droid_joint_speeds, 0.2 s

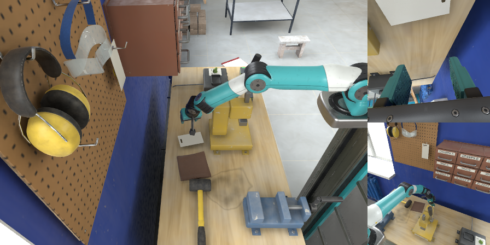R joints 7 85 51 27 27 52, 842 -289 157, 18 -42 -89, 96 27 6, 60. Torso joints 980. Camera 813 630 1090, 4 -69 -72, -100 -2 -4

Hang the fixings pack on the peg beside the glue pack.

[0.16, 0.24, -0.38, -0.01, 0.10, -0.19, 0.36, 0.000]
